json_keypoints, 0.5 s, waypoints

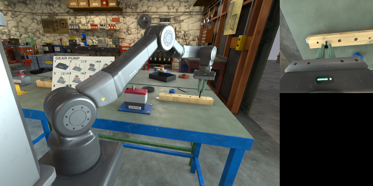R 608 -500 85, 0 0 -100, 2 100 0, 11. Base. Camera -264 -262 367, 92 15 -36, 17 -98 2
{"arm": {"points": [608.4, -500.5, 204.6, 608.0, -516.1, 84.6, 608.7, -484.8, 84.6]}, "base": [0.0, 0.0, 0.000]}

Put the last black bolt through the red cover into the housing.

{"arm": {"points": [597.1, -478.7, 280.4, 598.3, -488.2, 160.4, 595.2, -468.4, 160.5]}, "base": [0.1, 0.5, 0.000]}
